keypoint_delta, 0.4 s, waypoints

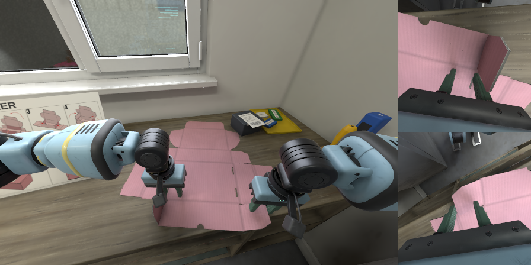R 178 407 159, -8 100 2, -100 -8 5, 41. L -88 426 214, 8 100 0, -100 8 6, 40. Base. Camera 443, 0 63 78, 100 0 0

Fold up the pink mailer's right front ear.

R481474502492500499501500498 L497512501499501498508498498
